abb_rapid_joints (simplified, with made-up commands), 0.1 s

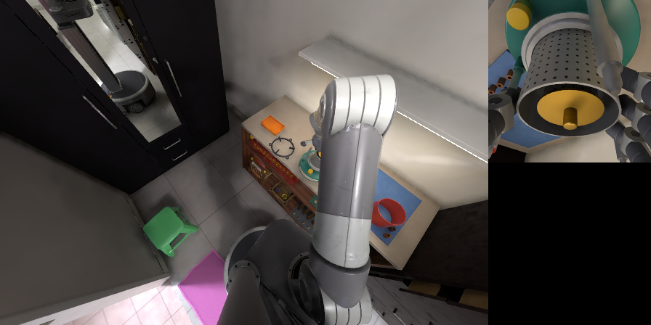R joints -43 44 -20 102 -28 40 -2, 614 160 153, 23 -34 -91, 82 57 0, 96, tips 0 -61 176, 30 52 178, 0 58 178, -30 51 178. Torso joints 763. Base. Camera -10 198 905, 37 30 -88, 64 -77 0
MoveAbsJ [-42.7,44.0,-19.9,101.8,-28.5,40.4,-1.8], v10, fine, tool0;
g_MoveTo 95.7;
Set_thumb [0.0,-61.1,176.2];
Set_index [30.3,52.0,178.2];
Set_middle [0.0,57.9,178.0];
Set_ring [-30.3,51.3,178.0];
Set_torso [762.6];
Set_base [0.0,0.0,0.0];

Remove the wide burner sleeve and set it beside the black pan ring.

MoveAbsJ [-42.7,43.9,-19.9,101.8,-28.5,40.5,-1.8], v10, fine, tool0;
g_MoveTo 78.6;
Set_thumb [0.0,-52.2,176.2];
Set_index [30.3,49.3,178.2];
Set_middle [0.0,50.2,178.0];
Set_ring [-30.3,49.4,178.0];
Set_base [0.1,0.0,0.0];
